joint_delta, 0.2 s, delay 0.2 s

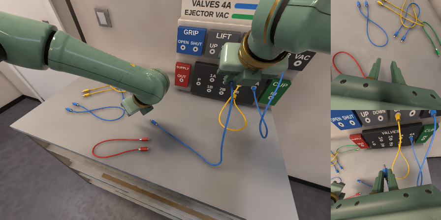R joints 111 43 -76 126 121 -131 136, 497 -178 1080, 56 -11 -82, -18 -98 0, 12. L joints 123 11 -123 102 108 -98 163, 548 116 919, 43 40 -81, 68 -73 0, 28. Torso joints 253. Base. Head 0 46. Camera 184 -1 1288, 69 0 -72, 0 -100 0

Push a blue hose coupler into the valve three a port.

R500500501500500501499488 L445377497363545493538500 E500500
